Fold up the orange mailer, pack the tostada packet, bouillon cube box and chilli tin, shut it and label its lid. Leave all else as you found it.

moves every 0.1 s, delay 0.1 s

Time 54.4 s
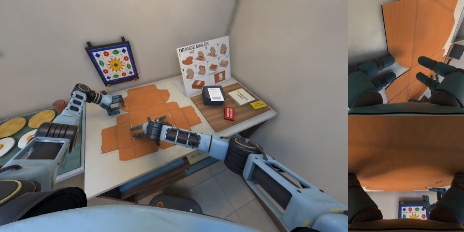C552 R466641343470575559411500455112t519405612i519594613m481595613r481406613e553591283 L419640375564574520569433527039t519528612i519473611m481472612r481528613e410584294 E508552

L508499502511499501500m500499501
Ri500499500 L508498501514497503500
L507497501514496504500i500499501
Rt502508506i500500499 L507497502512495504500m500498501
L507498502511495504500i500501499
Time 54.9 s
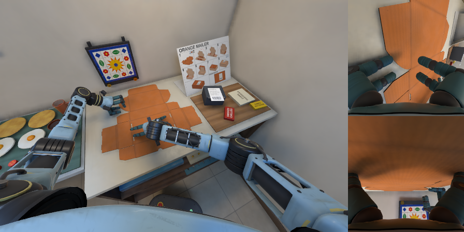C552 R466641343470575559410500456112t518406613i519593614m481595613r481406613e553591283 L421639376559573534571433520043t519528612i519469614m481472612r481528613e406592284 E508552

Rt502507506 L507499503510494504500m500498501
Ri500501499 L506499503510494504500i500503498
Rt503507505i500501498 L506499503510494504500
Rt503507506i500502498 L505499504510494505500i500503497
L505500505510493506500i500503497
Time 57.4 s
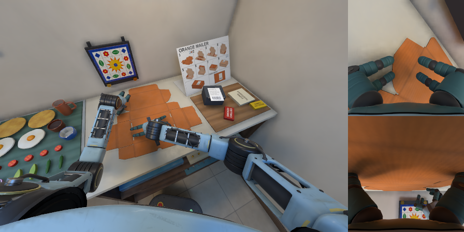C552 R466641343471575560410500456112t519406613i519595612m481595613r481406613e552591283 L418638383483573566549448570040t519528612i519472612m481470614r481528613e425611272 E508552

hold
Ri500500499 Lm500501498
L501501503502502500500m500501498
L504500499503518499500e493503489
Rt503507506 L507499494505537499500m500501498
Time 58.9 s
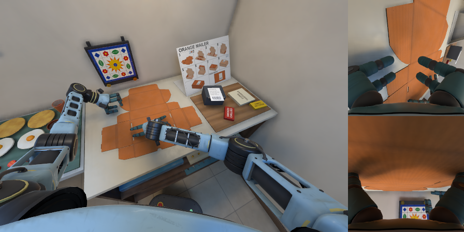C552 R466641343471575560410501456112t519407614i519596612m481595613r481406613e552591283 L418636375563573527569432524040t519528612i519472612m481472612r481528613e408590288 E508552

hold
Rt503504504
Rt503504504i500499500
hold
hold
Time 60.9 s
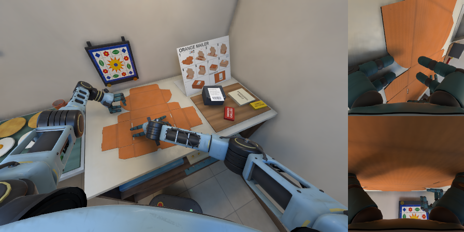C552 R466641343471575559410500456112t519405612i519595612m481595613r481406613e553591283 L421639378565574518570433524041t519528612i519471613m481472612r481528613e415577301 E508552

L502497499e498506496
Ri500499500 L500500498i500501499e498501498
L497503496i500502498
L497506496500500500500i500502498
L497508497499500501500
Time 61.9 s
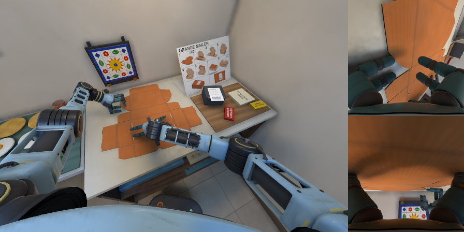C552 R465641343470575559411500455112t519405612i519594613m481595613r481406613e553591283 L421640377565574518570433524039t519528612i519473611m481472612r481528613e415576301 E508552

Rt502507506 L509500504507500498500
Ri500501499 L508499501511499501500m500498501
L508497500514498502500i500497502
Ri500502498 L507497499515496503500
L508497500513495503500
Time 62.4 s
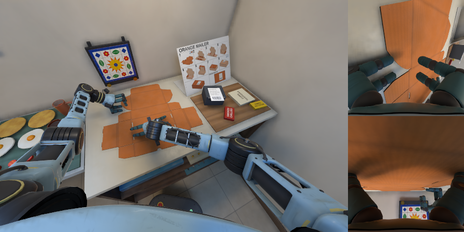C552 R466641343471575559410500456112t519405612i519594613m481595613r481406613e553591283 L423639379562573528571432518042t519528612i519470614m481473612r481528613e413588293 E508552

L507498501512495503500m500497502
L507498502511495504500i500501499
L507499502510495504500i500502498
Rt501508507 L507499503510495504500
L506500504510494504500i500503498
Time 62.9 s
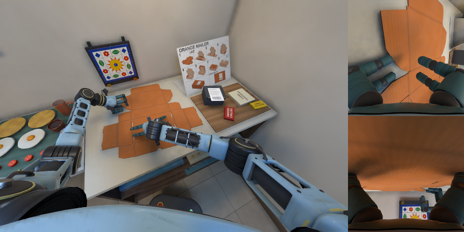C552 R466641343471575560410500456112t519405612i519594613m481595613r481406613e553591283 L424638379554572544574435515043t519528612i519469614m481472613r481528613e410598281 E508552

L506500504510492505500i500503498
Ri500502498 L506500505510491506500i500503498
Rt502509507 L506500506510491506500
L506500506510491506500i500502498
L505501506509491506500i500501499
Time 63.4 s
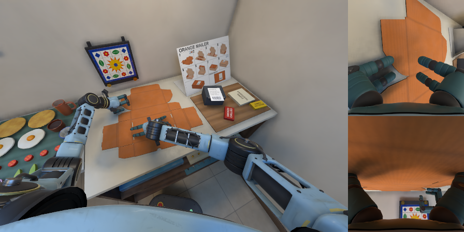C552 R466641343471575560410500456112t518406613i519595612m481595613r481406613e553591283 L425638381542569559578439516040t519528612i519472612m481472613r481528613e410604273 E508552

L503501505507488505500e511512487
L502501505505486504500i500499501m500497501
Ri500499501 L502501505504484503500
Rt502506505 L502501506503483503500
L502501507503483502500
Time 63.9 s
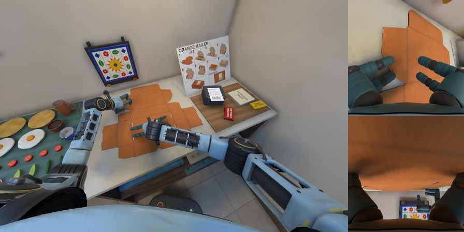C552 R466641343472575560410501456112t518407614i519596611m481595613r481406613e552591283 L425638383525567570579444525040t519528612i519472612m481472613r481528613e414608269 E508552

L502501508502482502500
Rt502506505i500498502 L500501509500481501500
L498501509498479499500
Ri500497502 L495502509497477498500
L494502508496476497500m500498500
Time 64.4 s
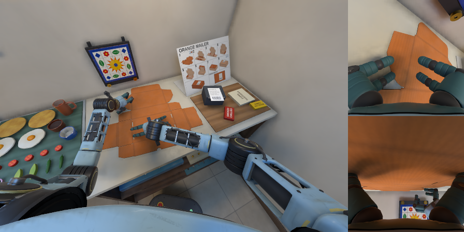C552 R466641343471575560410500456112t518406613i519596611m481595613r481406613e552591283 L424638384505568573571446545040t519528612i519472613m481471613r481528613e421611269 E508552

Ri500497502 L493502508496475497500
L493502507496476497500m500499500
L495501506497483498500
L498501505499490499500
hold
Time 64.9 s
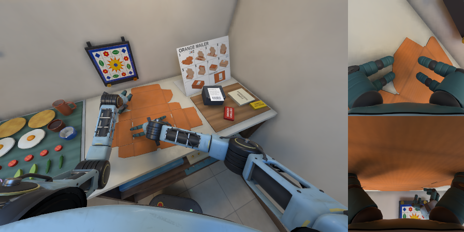C552 R465641343470575559410500456112t518405612i519594613m481595613r481406613e552591283 L420638386487573567553448567040t519528612i519472613m481471613r481528613e430612274 E508552

Lm500500499
hold
Rt503507506
L501501503501502499500
L503500499503518499500e478500490
L506499494505537498500m500501498
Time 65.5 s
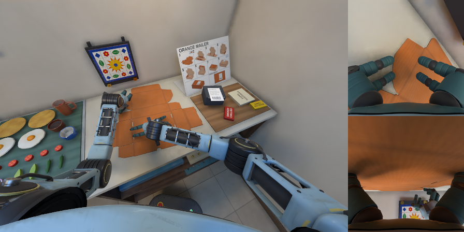C552 R465641343470575559410500456112t518405612i519594613m481595613r481406613e552591283 L420638386485573567551448568040t519528612i519472613m481471613r481528613e431611274 E508552

Rt502508507i500500501 L508497489507551498500
L508495485506557496500
Ri500499501 L504494485499551489500m500499500
Rt502509507 L499495487490542483500m500499501
Ri500497502 L493493490482530481500
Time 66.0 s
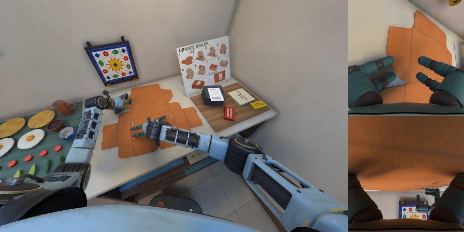C552 R466641343471575559410500456112t519405612i519596612m481595613r481406613e552591283 L424638382530570565578443526040t519528612i519472613m481473612r481528613e415608270 E508552

L488490492477521483500
Ri500496503 L485489493475516486500
Ri500496503 L485490493474513489500
L488496494480510492500
Rt502507506 L493503495
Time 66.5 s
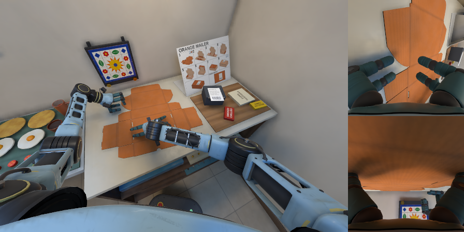C552 R466641343471575559410501456112t519406613i519595612m481595613r481406613e552591283 L420636378562573529571432520040t519528612i519472613m481472612r481528613e411591290 E508552

Rt502506506 L497507496
Rt502507506 L500506498497501500500
Rt502508507i500497502 L500503499
hold
Rt502509508
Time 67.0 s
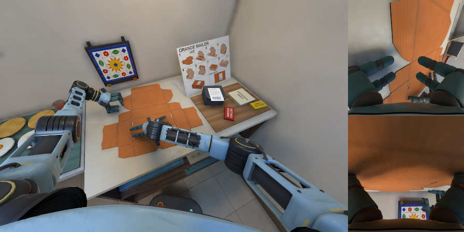C552 R465641342470575559411499455112t519404611i519594613m481595613r481406613e553591283 L419637376566573518569431523040t519528612i519472613m481472612r481528613e413580298 E508552

Rt502510508
Ri500498501
R502509501501498501500 L498499494503501503500
R501508501t502509507 L495497484505502507500
R501506501500498503500i500499501 L493496474507503511500
R501504501500498504500 L496498463506503509500
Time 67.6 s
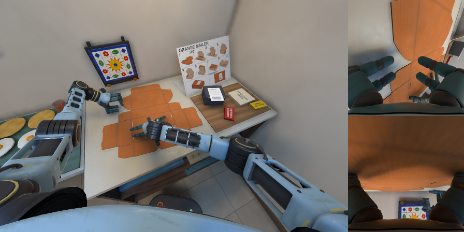C552 R465641342470575559411500455112t518406613i519594613m481595613r481406613e553591283 L418637375564575519572434522040t519528612i519472613m481472612r481528613e411585294 E508552

R501502501500498505500 L498502455
L501507458
Rt502507505i500499501 L501510467
R499503500499498505500t502506505 L502510478
Rt502505504i500501500 L502508486500501499500
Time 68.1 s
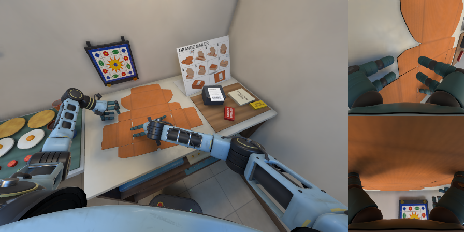C552 R466640343469574559411499455112t519408615i519594614m481595613r481406613e554591283 L417638360557579522578439517040t519528612i519472613m481472613r481528613e404598274 E508552

Ri500501499 L502505490
Rt502505504 L502502491
Rt502504504 L502501491500499500500
Rt502504503 L501501491500498500500
L500501489500497500500
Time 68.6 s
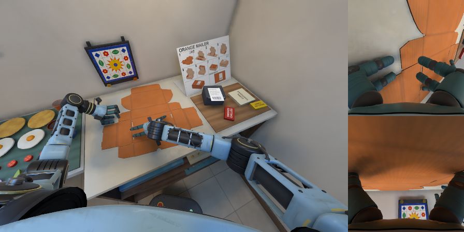C552 R466640342468574559411498454112t519407614i519595613m481595613r481406613e555591283 L417640356558578522577438516040t519528612i519472613m481472612r481528613e403601269 E508552

L500501486500495500500
Rt501504504 L501501484500494500500m500498501
Rt501503503 L501501482500494500500
Rt502503503 L501501482499494500500m500497502
L501500482499494499500m500496502e497505477
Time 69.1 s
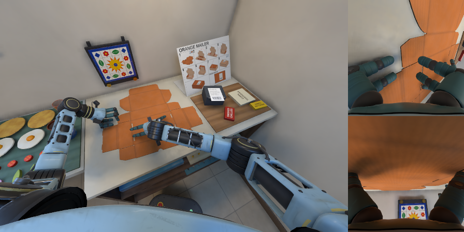C552 R466640342468574559411498454112t519406613i519595613m481595613r481406613e555591283 L417640351556579525576439520040t519528612i519472613m481474611r481528613e403603261 E508552

L501500484500494499500e497504480
Rt502505504 L501501487500495499500m500495502
L501501491
Lm500495502
R500505500499500502500 L501499499
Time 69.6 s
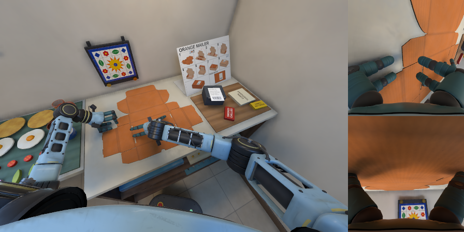C552 R466640342467574559412498453112t518406613i519595613m481595613r481406613e555591283 L417640345554579530574439527040t519528612i519472613m481473612r481528613e402605254 E508552

R500508500500500501500 L499497503m500495502
R500511500500500500500 L498492508m500495502
R500513500500500499500t502503503 L496487514m500497501
L498486528m500501499
R500512500t503503503i500497502 L499489542
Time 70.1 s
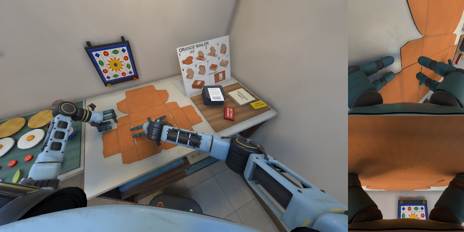C552 R466641343470574560411501454112t518406613i519596611m481595613r481406613e554591283 L417638347555578530574438527040t519528612i519472613m481470614r481528613e401604256 E508552

L501495553497500495500
Ri500495505 L503500557494500489500m500501499
Rt504506506i500495504 L504503545494500489500
Rt504507506 L503504527
L502504511499499497500
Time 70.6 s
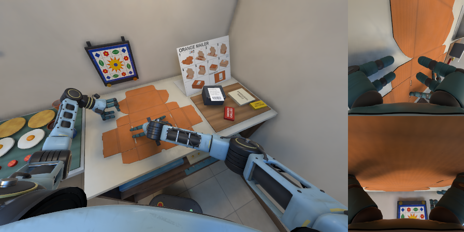C552 R465642343469575558412500453112t518403610i519596611m481595613r481406613e553591283 L417636365562574525568433530040t519528612i519472613m481471613r481528613e405596279 E508552

Rt504508507i500495504
Rt504508507
Rt505508506i500495504
hold
R502511501t505508506i500494504
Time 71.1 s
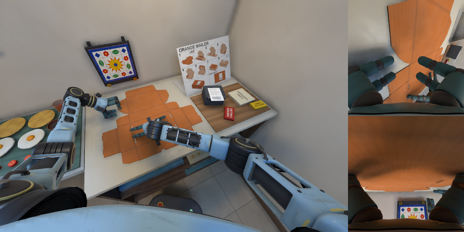C552 R465641343469575558412500453112t518405612i519596612m481595613r481406613e553591283 L417637368564573525566432531040t519528612i519472613m481472613r481528613e406594283 E508552

hold
R501511501501500501500 L502500502500501500500
L504500504500502500500
Ri500494504 L505504505
L505510504500502500500
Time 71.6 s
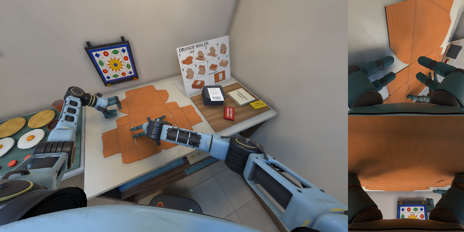C552 R465641343469575558412500453112t518406613i519595612m481595613r481406613e553591283 L417637369564573525566432530040t519528612i519472613m481472613r481528613e407594283 E508552

R501512501 L504511502
L503508502
Rt505506505 L504504503
L505503504
L507502505
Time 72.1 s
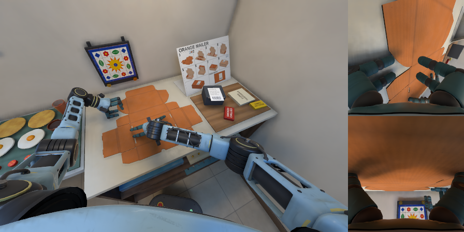C552 R465641343469575558412500453112t519406613i519594613m481595613r481406613e553591283 L419639370564573524567432529039t519528612i519473612m481472612r481528613e408594285 E508552

L507502505i500498501
L506501504500500500500
Ri500496503
Rt504509507 L505502503
hold
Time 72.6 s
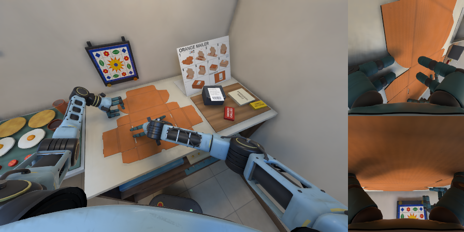C552 R465641343468575558412499453112t519404611i519593614m481595613r481406613e554591284 L420639371563574524567432530040t519528612i519472612m481472612r481528613e409594286 E508552

Rt503509507i500496503 Li500498502
Ri500496503
hold
Rt503508506 L504501502i500498502
L504500502
L504499502
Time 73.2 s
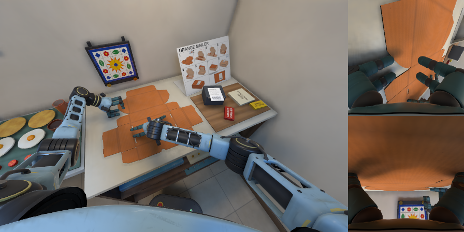C552 R466641343469575559412500453112t519406613i519595612m481595613r481406613e553591284 L420639371563574524567433530041t519528612i519471613m481472612r481528613e409594286 E508552

L504498502
L504498502
R501512501 L504497502
Li500501499
Li500502498
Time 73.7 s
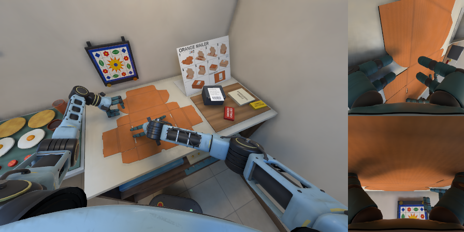C552 R466641343469575559412500453112t519406613i519595612m481595613r481406613e553591284 L421638371563574524567432530043t519528612i519469615m481472612r481528613e409594285 E508552

Rt503507506 Li500503497
Li500503497
Li500503497
Ri500495504 Li500503497
hold
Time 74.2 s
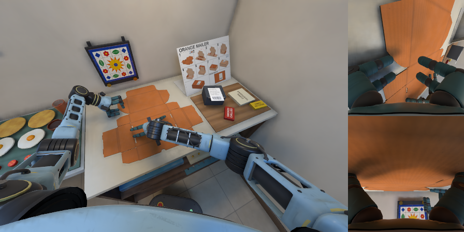C552 R466641343469575558412500453112t519405612i519595612m481595613r481406613e554591283 L421638371563574524567432530041t519528612i519471613m481472612r481528613e409594285 E508552

Rt503509507
hold
hold
L503499503501501498500
L503498503501501497500
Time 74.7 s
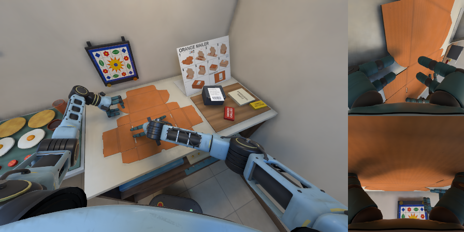C552 R466641343470575559411500454112t519406613i519595612m481595613r481406613e554591283 L421638371563573524567432530040t519528612i519472612m481472612r481528613e409594286 E508552

L502496503502501496500i500501499
L502495503503501495500
L502495502505501495500
Ri500494505 L502495502507500495500
L503495501509501496500
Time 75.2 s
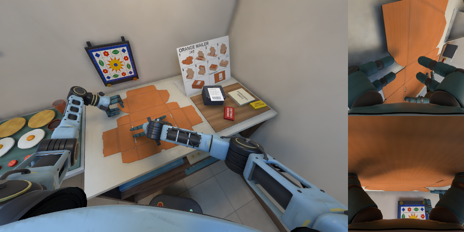C552 R466641343470575559411500454112t519406613i519595612m481595613r481406613e553591283 L421636371567569526563428528040t519528612i519472612m481472612r481528613e409594286 E508552

L503495501510501497500i500501500
L504495501511501500500
L504495501511501502500
hold
hold
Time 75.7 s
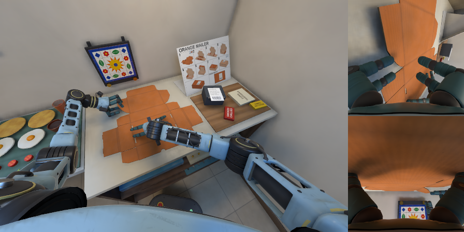C552 R466641343470575559411500454112t519406613i519595612m481595613r481406613e553591283 L421634371568564535563424517040t519528612i519472612m481472612r481528613e408598280 E508552

Rt503507506 Li500499500
hold
Ri500493506
hold
L499501499498500500500
L495505497493500503500
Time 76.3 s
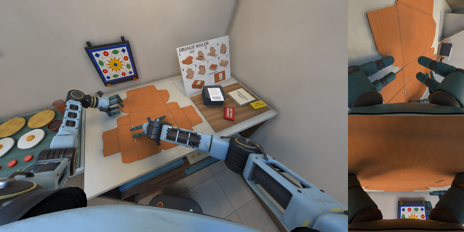C552 R465641343469575559411500454112t519405612i519595612m481595613r481406613e553591283 L421634371568564536563424515040t519528612i519472612m481472612r481528613e408598279 E508552

R501513501t503509507 L492509496487501505500
Ri500492506 L493513498485501506500
R501514500 L497514500485501506500
L499513502489500505500
R501515501501498501500 L501510503494500504500
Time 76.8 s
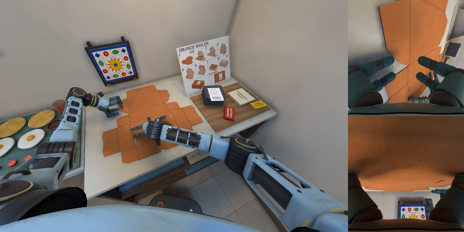C552 R465641343470575559411500454112t518406613i519595612m481595613r481406613e553591283 L419637370565572525567430525040t519528612i519472612m481472612r481528613e408594284 E508552

R500515501501497500500 L503507504
R500515501501496500500 L505504505
L506503506
R500515501501495501500 L507502507i500499501
R500515501502495501500 L505500506500500499500
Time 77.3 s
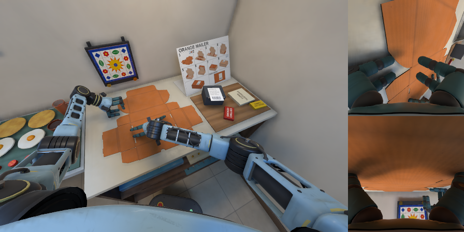C552 R465641343469575558412500453112t518405613i519594613m481595613r481406613e553591284 L420640372562575522570434529039t519528612i519473612m481472612r481528613e409592288 E508552

R500515501502495501500 L504498505501500497500
R500515501502495500500 L503496505501500496500i500499501
R500515501501495500500i500494504 L503495505502500495500
R500515502501495500500i500495504 L503494504503501494500
R500515502501495500500t503509507 L503493504505501495500
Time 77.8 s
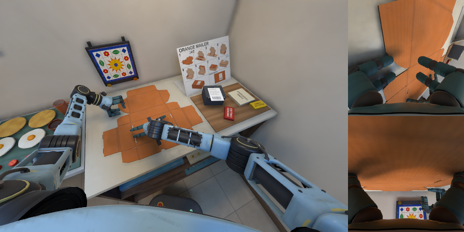C552 R466641343468575558413500451112t519405612i519593614m481595613r481406613e554591284 L421639372563574523568433529042t519528612i519470613m481472612r481528613e410592288 E508552

R500515502502494500500 L504493505505501496500
Ri500496504 L505493505505501497500i500502499
Ri500496503 L505494505506501497500i500502498
R500515502501494501500i500495504 L506494504507501498500
R499515502 L506494504507501499500i500502498
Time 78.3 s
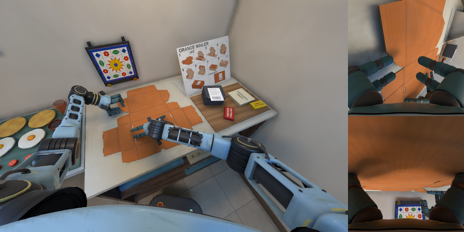C552 R466641343467575557414500449112t519405613i519595612m481595613r481406613e554591284 L421635373567569527564428525042t519528612i519470614m481472612r481528613e409594286 E508552

L506496504506502500500
L505498504i500501499
hold
Rt501509508
Li500500501
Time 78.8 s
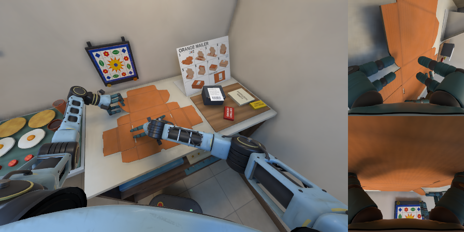C552 R465641343466575557414500449112t520405612i519594613m481595613r481406613e554591285 L423633373567567531565426520039t519528612i519473611m481472612r481528613e409596284 E508552

Li500499501
hold
Rt501512510i500496503 L503502504503499501500
R501514503502496500500t501513511 L504504504510495505500i500499501
Ri500497503 L505506505517488510500i500499502
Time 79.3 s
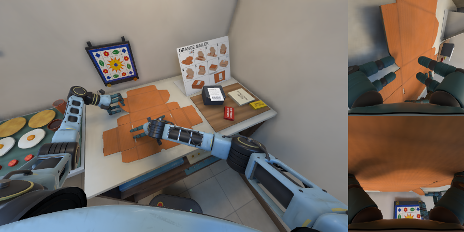C552 R465641343465575556415499448112t519403610i519593614m481595613r481406613e555591284 L423633373567567532565426520039t519528612i519473612m481472612r481528613e409596283 E508552

Rt501513511 L507509506522481515500i500498502
R501515503 L508510509523473519500
Rt501514511 L508509512521464522500i500498502
L506507516515456521500
L499504520504446515500i500498502
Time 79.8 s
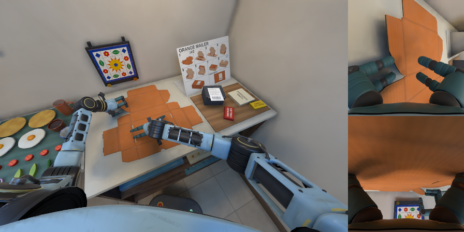C552 R465641343466575557414500448112t518404611i519595612m481595613r481406613e555591285 L423636375542568560574436521040t519528612i519472612m481472612r481528613e412608266 E508552

Ri500494505 L493502520497443507500
Rt502513510 L493500516496457502500
Ri500493506 L496500509498475501500
L498500505
Ri500493506
